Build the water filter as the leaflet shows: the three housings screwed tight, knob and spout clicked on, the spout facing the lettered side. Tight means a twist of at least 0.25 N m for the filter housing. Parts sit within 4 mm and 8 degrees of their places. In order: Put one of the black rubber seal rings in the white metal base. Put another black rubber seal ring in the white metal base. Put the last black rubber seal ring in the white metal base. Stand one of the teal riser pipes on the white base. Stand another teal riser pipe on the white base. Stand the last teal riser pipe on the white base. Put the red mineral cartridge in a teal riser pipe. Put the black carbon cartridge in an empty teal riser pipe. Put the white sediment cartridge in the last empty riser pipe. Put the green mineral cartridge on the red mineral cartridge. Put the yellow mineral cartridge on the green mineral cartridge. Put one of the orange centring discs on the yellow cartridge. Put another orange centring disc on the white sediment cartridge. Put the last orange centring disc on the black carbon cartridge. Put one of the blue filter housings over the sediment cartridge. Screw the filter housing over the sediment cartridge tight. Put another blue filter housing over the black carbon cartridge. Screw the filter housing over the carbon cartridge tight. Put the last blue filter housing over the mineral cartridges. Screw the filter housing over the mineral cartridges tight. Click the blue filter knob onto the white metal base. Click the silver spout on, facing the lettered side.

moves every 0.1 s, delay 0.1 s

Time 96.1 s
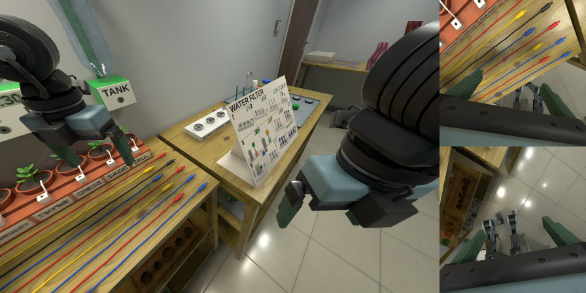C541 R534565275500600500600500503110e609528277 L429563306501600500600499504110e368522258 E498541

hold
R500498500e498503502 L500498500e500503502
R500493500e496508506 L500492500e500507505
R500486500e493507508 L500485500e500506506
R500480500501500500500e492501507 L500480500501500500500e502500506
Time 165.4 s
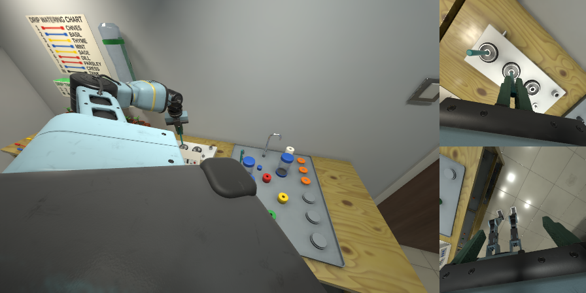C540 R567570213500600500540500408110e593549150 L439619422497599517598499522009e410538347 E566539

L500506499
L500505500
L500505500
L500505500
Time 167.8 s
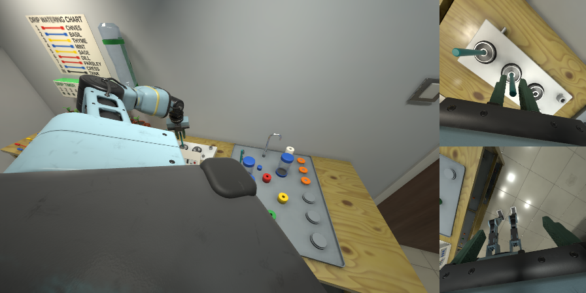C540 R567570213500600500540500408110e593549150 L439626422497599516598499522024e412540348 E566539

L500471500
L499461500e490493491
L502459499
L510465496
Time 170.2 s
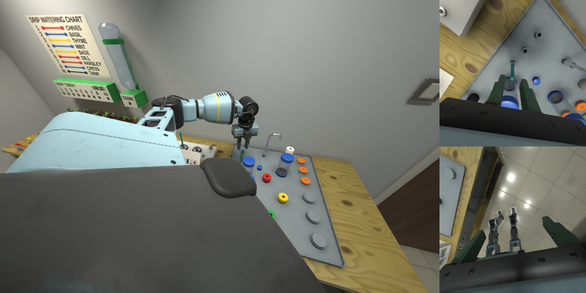C540 R567570213500600500540500408110e593549150 L523620389501600500597499522028e451559363 E566539

hold
L500510500
L500520500
L500525500
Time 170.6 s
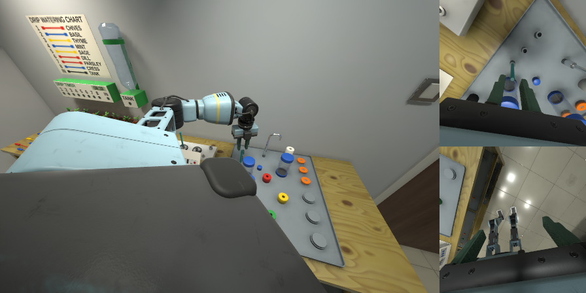C540 R567570213500600500540500408110e593549150 L523622389501600500597499522028e450560363 E566539

L500523500
L499519499500500501500
L499513500
L500507500
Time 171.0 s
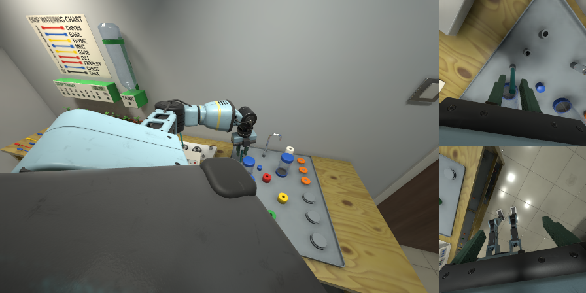C540 R567570213500600500540500408110e593549150 L523632389500600500597500522028e452562363 E566539

hold
hold
L500499500500500500478
hold
L500500500
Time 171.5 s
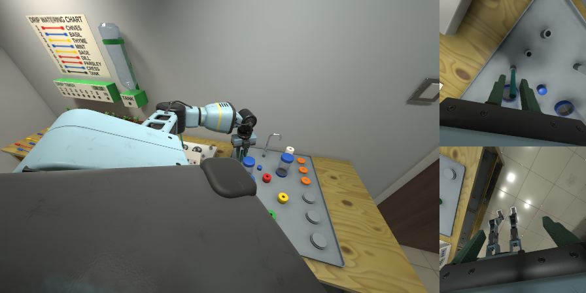C540 R567570213500600500540500408110e593549150 L523633389500600500597500522028e452563363 E566539

hold
hold
hold
L500497500
L500493500500500500504
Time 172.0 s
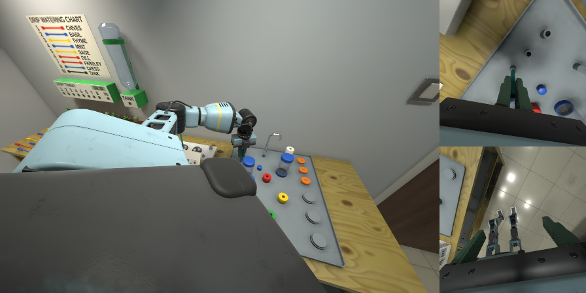C540 R567570213500600500540500408110e593549150 L523633389500600500597500522009e452563363 E566539

L500486500
L500479500
L498471501e495487501
L494467503
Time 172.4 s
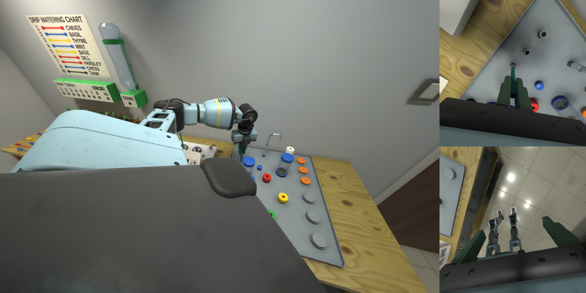C540 R567570213500600500540500408110e593549150 L523626389500600500597500522009e451561363 E566539

L481471508
L466480513
L457487517
L453492519
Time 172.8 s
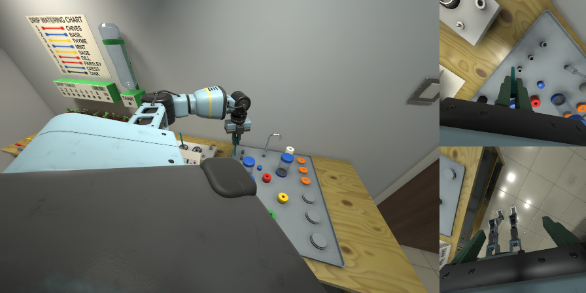C540 R567570213500600500540500408110e593550150 L513615393500600500598500522009e444555363 E566539

L452495520
L452496520
L451497520
L451497519
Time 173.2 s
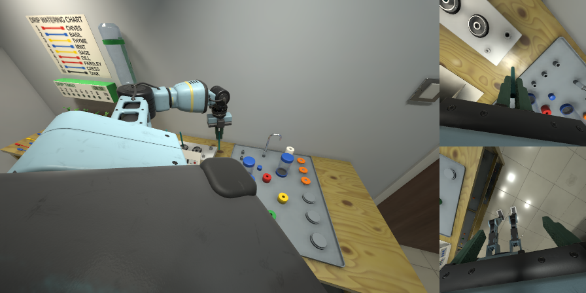C540 R567570213500600500540500408110e593550150 L491613402500600500598500522009e430548359 E566539

L451497519
L453498519
L457503517
L464507515e491499495
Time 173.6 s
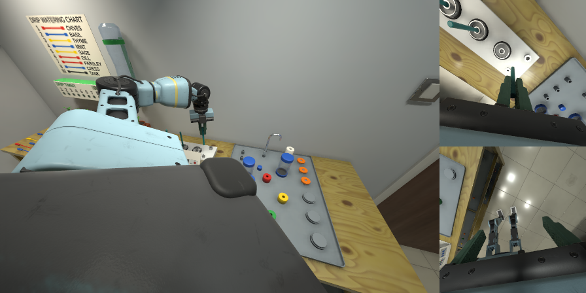C540 R567570213500600500540500408110e593550150 L471612411500600500598500522009e421541354 E566539

L475512511
L486514506
L494510502
hold
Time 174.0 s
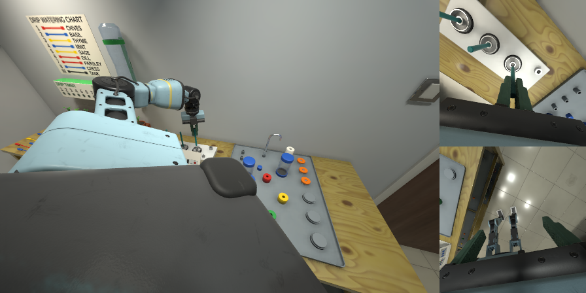C540 R567570213500600500540500408110e593550150 L461617415500600500598500522009e419541353 E566539

L500500500
hold
hold
L500502500
L500505499
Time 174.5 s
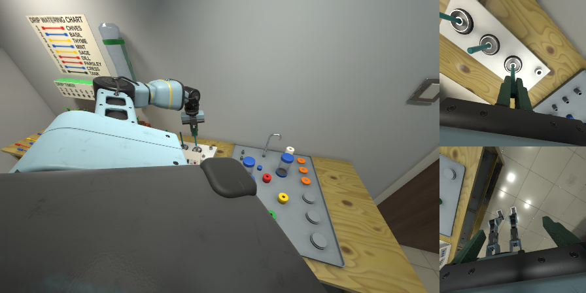C540 R567570213500600500540500408110e593550150 L461617415500600501598500522009e419541353 E566539

L500506499
L501506500500500499500
L501505500
L500505500
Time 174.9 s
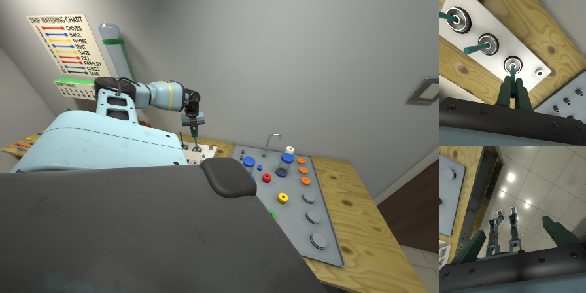C540 R567570213500600500540500408110e593550150 L461620415501600500598499522009e419542353 E566539

L499505500
L500505500
L500505500
L500505500
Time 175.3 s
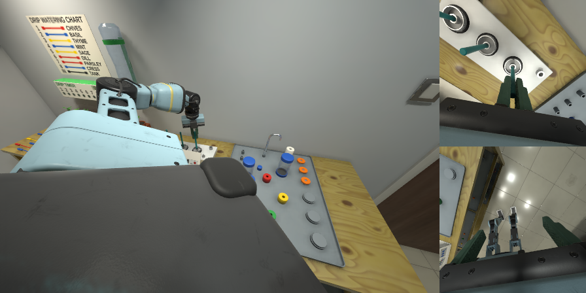C540 R567570213500600500540500408110e593550150 L461622415501600500598499522009e420542354 E566539

L500505501
L500505501
L500505500
L500504499
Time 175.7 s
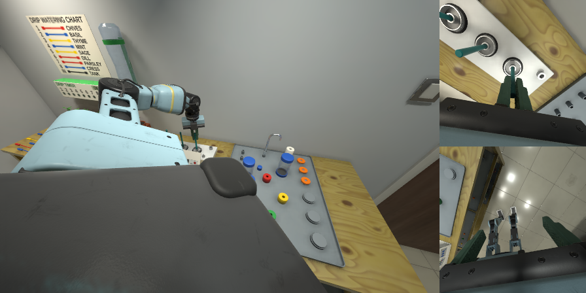C540 R567570213500600500540500408110e593550150 L461624415501600500597499522009e420543354 E566539

L500505499
L500505500
hold
hold
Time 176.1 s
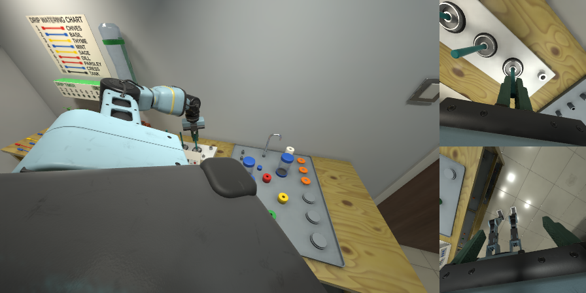C540 R567570213500600500540500408110e593550150 L461626415501600500598499522009e421543354 E566539

hold
L500500500500500500515
hold
hold
hold
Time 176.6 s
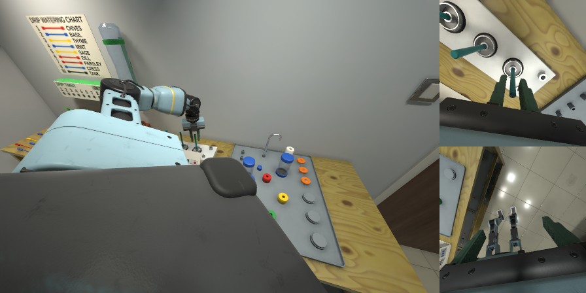C540 R567570213500600500540500408110e593550150 L461626415501600500597499522024e421543354 E566539

hold
hold
L500490500
L500478500
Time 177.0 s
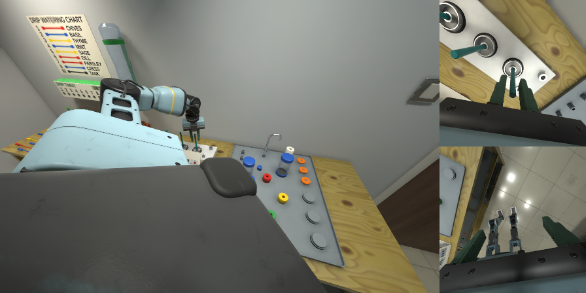C540 R567570213500600500540500408110e593550150 L461626415501600500598499522024e421543354 E566539

L500470500
L499468500
L500472500
L500479500
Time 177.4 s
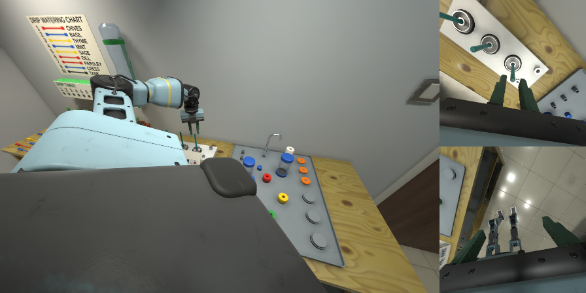C540 R567570213500600500540500408110e593550150 L461613415501600501598499522024e418540353 E566539

L500489500
hold
L500500500
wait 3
Le502494500
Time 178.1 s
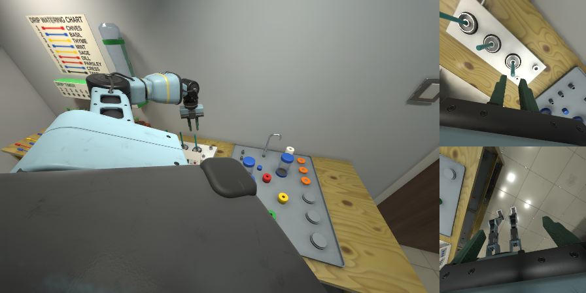C540 R567570213500600500540500408110e593550150 L461609415501600500598499522024e417539352 E566539

hold
Le503490500
Le504487500
Le505487500
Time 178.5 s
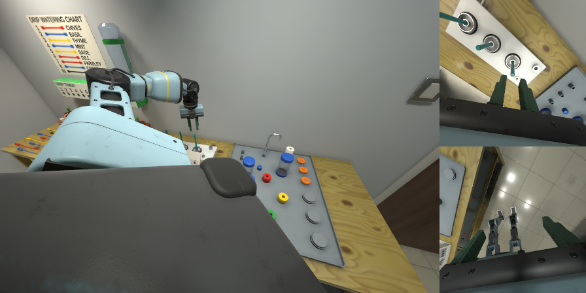C540 R567570213500600500540500408110e593549150 L461609415501600500598499522024e418536352 E566539

Le505489500
Le505489500
L500499500e505488500
Le506488500
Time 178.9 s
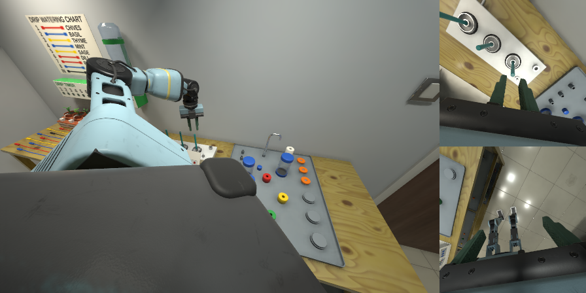C540 R567570213500600500540500408110e593549150 L461608415501600500598499522024e420531352 E566539

Le507488500
hold
hold
hold
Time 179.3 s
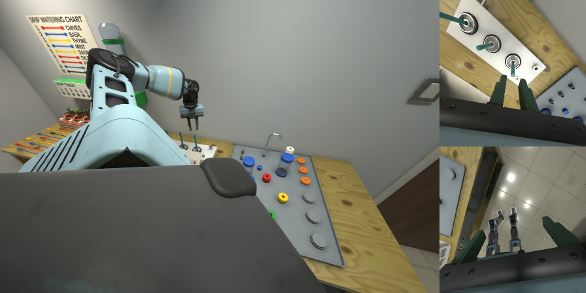C540 R567570213500600500540500408110e593549150 L461608415501600500598499522024e423527352 E566539

hold
B500500495
B500499482
B500498466
B500498452
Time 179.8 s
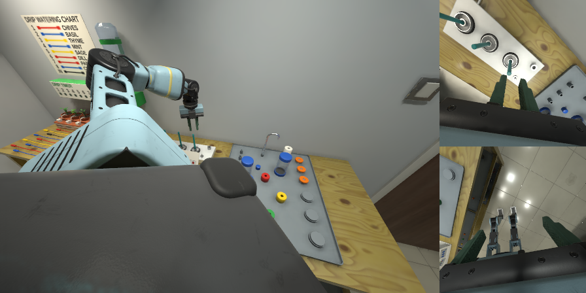C540 R567570213500600500540500408110e594549150 L461608415501600500598499522024e423527352 E566539

B500498441
B500497434
B500497431
B500497433
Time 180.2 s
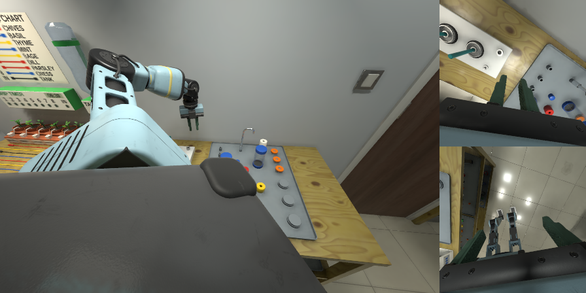C540 R567570213500600500540500408110e593549150 L461608415501600500598499522024e423527352 E566539

B500497438
B500498448
B500499460
B500499475
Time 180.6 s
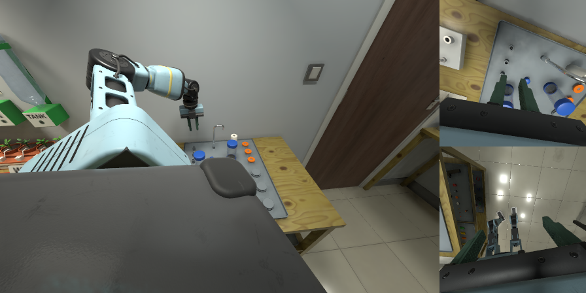C540 R567570213500600500540500408110e593549150 L461608415500600500598499522024e423527352 E566539

hold
hold
hold
hold
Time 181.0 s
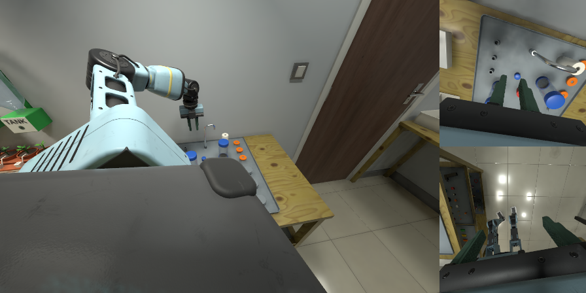C540 R567570213500600500540500408110e593549150 L461608415500600500598499522024e423527352 E566539

hold
hold
L507506492500505500536
L514512483500510500500
